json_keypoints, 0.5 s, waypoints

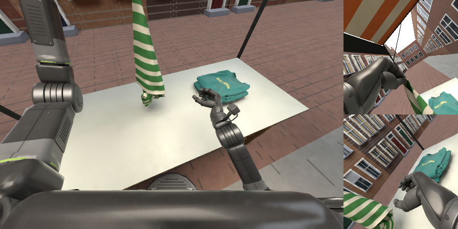R 444 -120 1079, 67 74 -11, 74 -67 0, 35, tips 15 22 124, 21 72 125, 4 71 125, -12 72 122, -27 74 109. L 562 116 1404, 29 -77 -57, -23 52 -82, 0, tips 13 -42 124, 21 -48 125, 4 -49 127, -13 -47 122, -27 -49 110. Base. Head 0 54. Camera 67 1 1445, 58 0 -81, 0 -100 0
{"right": {"points": [363.6, -208.4, 1092.2, 423.3, -101.6, 1078.9, 463.9, -138.3, 1078.6], "thumb": [15.0, 21.7, 124.2], "index": [20.9, 71.6, 125.0], "middle": [3.7, 71.2, 125.3], "ring": [-12.4, 72.2, 121.9], "little": [-27.2, 74.1, 109.1]}, "left": {"points": [527.3, 208.9, 1472.1, 560.0, 121.6, 1396.0, 564.5, 111.2, 1412.5], "thumb": [13.0, -42.1, 124.5], "index": [20.7, -48.5, 124.9], "middle": [4.0, -48.6, 126.7], "ring": [-12.8, -47.3, 121.8], "little": [-27.3, -49.0, 109.6]}, "base": [0.0, 0.0, 0.000], "head": [0.001, 0.942]}

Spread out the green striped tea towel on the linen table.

{"right": {"points": [360.4, -211.9, 1091.0, 419.7, -104.7, 1079.9, 460.6, -141.3, 1079.8], "thumb": [15.0, 21.8, 124.2], "index": [20.9, 71.4, 124.9], "middle": [3.8, 71.9, 124.9], "ring": [-12.4, 72.3, 121.9], "little": [-27.1, 74.2, 109.1]}, "left": {"points": [543.8, 167.8, 1476.0, 569.7, 72.0, 1407.8, 572.4, 62.4, 1425.2], "thumb": [16.9, -58.2, 118.4], "index": [19.8, -39.4, 121.0], "middle": [4.1, -42.8, 122.7], "ring": [-12.8, -47.5, 121.8], "little": [-27.3, -49.3, 109.6]}, "base": [0.0, -0.1, 0.000], "head": [-0.001, 0.941]}
